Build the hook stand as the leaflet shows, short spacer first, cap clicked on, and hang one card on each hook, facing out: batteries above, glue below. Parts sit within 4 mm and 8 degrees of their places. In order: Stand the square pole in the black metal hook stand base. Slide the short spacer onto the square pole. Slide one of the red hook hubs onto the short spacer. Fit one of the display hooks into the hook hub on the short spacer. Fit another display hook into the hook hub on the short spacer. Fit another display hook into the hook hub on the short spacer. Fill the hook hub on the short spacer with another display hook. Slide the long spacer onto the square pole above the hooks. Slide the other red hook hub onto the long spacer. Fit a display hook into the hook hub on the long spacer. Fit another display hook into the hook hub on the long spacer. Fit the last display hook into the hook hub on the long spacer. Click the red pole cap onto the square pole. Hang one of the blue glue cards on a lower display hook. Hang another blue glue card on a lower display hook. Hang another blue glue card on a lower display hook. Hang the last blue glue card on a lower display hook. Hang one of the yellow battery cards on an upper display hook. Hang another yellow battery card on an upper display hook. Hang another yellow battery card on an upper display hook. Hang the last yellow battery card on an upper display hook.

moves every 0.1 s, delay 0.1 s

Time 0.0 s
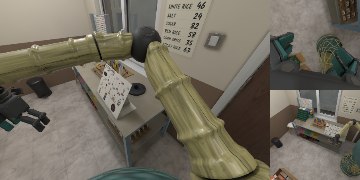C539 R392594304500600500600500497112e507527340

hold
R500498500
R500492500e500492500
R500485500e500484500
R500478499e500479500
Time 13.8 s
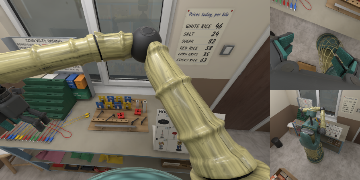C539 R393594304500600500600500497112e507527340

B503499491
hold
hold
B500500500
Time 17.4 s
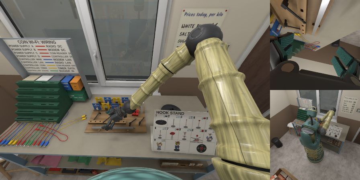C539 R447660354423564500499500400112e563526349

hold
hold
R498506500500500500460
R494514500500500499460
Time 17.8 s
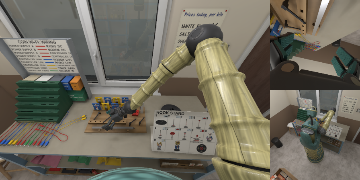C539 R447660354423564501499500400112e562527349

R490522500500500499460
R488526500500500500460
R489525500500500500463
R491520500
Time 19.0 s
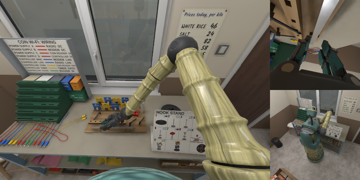C539 R441676354424565501499500400034e547537353

R494517505501501500500
R493517502
R494514500
R496509500
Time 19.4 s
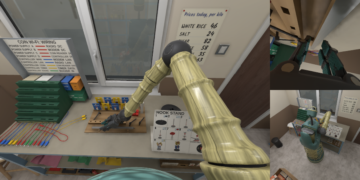C539 R439683356424564502498501400034e543541354

R498504500
hold
hold
R500500499500500500466
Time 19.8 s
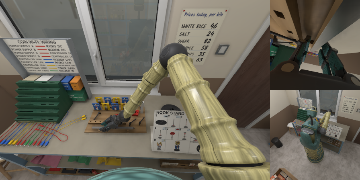C539 R437685356424564502498501400034e541543354

hold
hold
R500500500
hold
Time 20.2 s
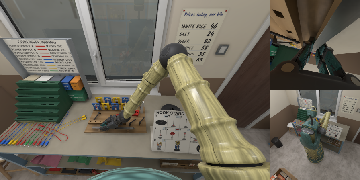C539 R437685356423564502498501400016e540543355

hold
R500491500
R501481500500499500500
R504473501500496498500e528486498
R508468502500493497500e550497501
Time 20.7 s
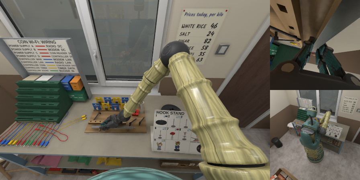C539 R438681356423564502499501400016e543540354

R509472504501493497500e539492498
R510481505501493497500e487466486
R508488502500492496500e454453479
R508491500500491495500e453458478
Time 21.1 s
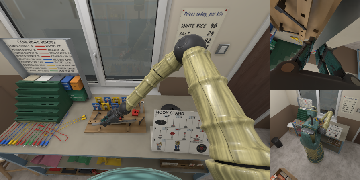C540 R440670357426567495509502400016e550532351

R510491502501492495500
R513491504501492495500
R514489504501490495500
R520481505503483492500
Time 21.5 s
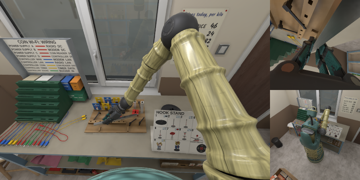C539 R446666358432572486521501402016e534517342

R529473507505476489500e464465467
R536473509506473488500e484472475
R541477511507472488500e499479483
R542482513508471489500e502484487
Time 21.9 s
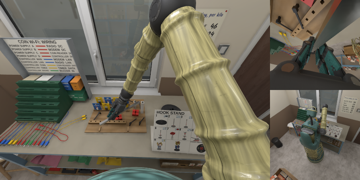C539 R458656361450582472551502414016e523503331

R542486513509471489500e503487490
R544491514511471490500
R548495515512470492500
R549498515513470493500
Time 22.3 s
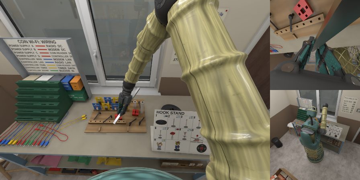C539 R478649367477592468583501444016e525497326

R551500515514470494500
R551500515515470496500
R551500516515469498500
R551499517515469500500
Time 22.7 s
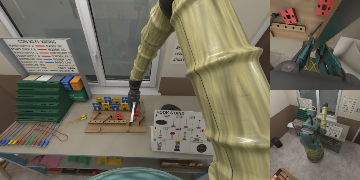C539 R503649374498599484600501492016e530491322

R551499517515469501500
R551499516515469503500
R550499515515469505500
R549499515514470507500e572499500
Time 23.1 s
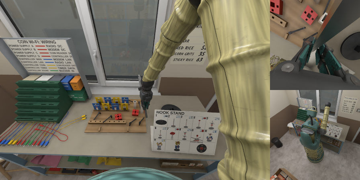C539 R523649381499600502594500533016e544488322

R547499515512472508500e576504499
R542499513510475508500e580510497
R537499512508478507500e581516494
R535499511507479507500e582521491
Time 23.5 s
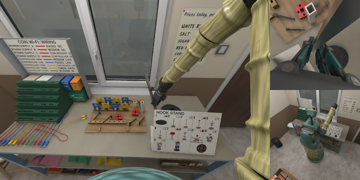C539 R543649387484597516572500570016e576489321

R533498511506480508500e581526488
R533497511505480509500e579531484
R534496510505479509500e574535482
R536495511504478510500e571540480
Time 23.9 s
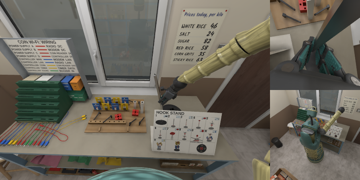C539 R558648391468593517547500589016e611500316

R538494511504477511500e562542481
R540493512503475512500e555547484
R540492512502475512500
R537494511501477511500
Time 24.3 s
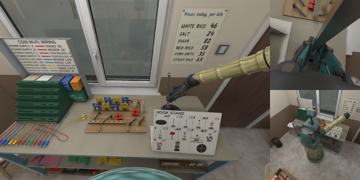C539 R574646396449586507512500599016e638518308

R531500509500481509500
R520511506499487506500
R510520503499493503500
R503519501500497501500
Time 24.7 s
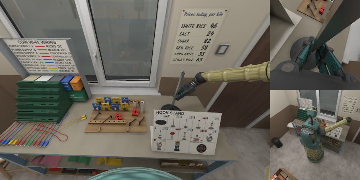C539 R588647399438577490484499599016e648536308

R501513500
hold
R499500500
hold
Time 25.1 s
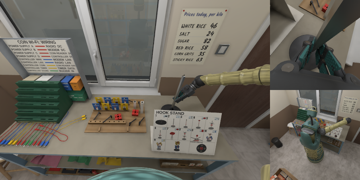C539 R590653400437577488481499598016e648540310

hold
hold
hold
R498499499
R498498499
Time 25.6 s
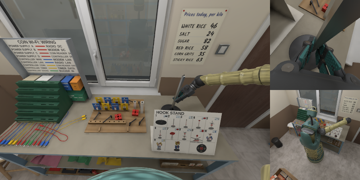C539 R589653400437577488481499598016e648540310

hold
hold
hold
R501502496
R502505492499500500500
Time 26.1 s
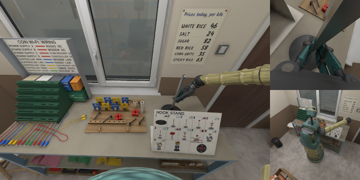C539 R589653399437577488481499598016e648540310

R502505493
R501505497
hold
hold
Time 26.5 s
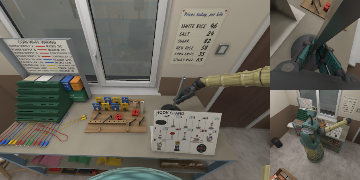C539 R590656397437577488481500598016e649541309

hold
hold
R500500499500500501500
R500501499
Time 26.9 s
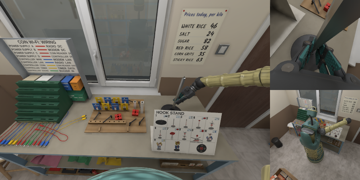C539 R590656397437577488481500598016e649541309

R500501499
R499502500
R499503500
R499503500
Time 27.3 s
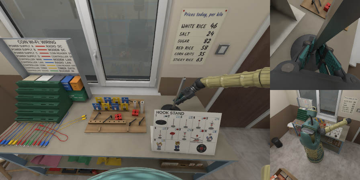C539 R590657397436576488481500598016e650542309

R499504500
R499505499
hold
hold
